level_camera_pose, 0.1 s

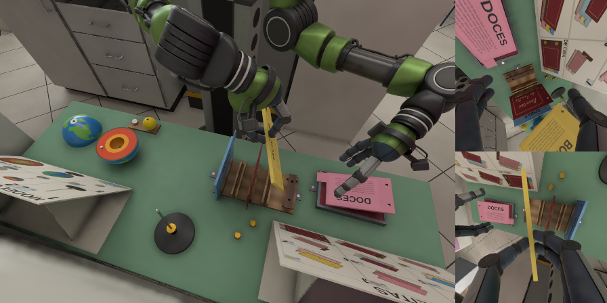R 76 380 296, 31 95 -3, -95 31 4, 1, tips 0 -9 144, 12 9 147, -12 9 146. L 262 475 250, -45 88 -14, -50 -38 -78, 120, tips 0 69 146, 12 -68 147, -12 -68 146. Base. Camera 653, -1 83 55, 100 1 0
R519595324531595497405531504001t500500500i500500500m500500500 L565619312455588486450462422120t500500500i500500500m500500500 B500500500

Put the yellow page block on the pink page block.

R515590321543590509410544496000t500520489i500481490m500483492 L555611312441579485449449431120
